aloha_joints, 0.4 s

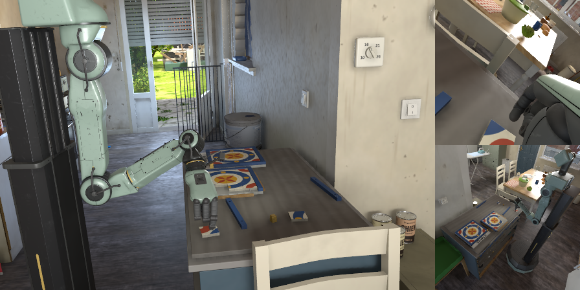R joints -10 -9 128 -39 -109 66, 418 -63 50, -1 0 -100, 30 -95 0, 37, tips 19 18 137, 20 95 139, 8 52 90, -14 48 80. Torso joints 701. Base. Camera 560 -1166 617, -9 96 -27, 100 8 -5
[-0.167, -0.164, 2.242, -0.678, -1.895, 1.144, 0.32, 0.019, 0.018, 0.137, 0.020, 0.095, 0.139, 0.008, 0.052, 0.090, -0.014, 0.048, 0.080, 0.701, 0.000, 0.000, 0.000]

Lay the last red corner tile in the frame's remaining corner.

[-0.175, -0.197, 2.174, -0.670, -1.808, 1.207, 0.30, 0.020, 0.020, 0.134, 0.020, 0.093, 0.136, 0.008, 0.052, 0.090, -0.014, 0.048, 0.080, 0.701, 0.000, 0.000, 0.000]
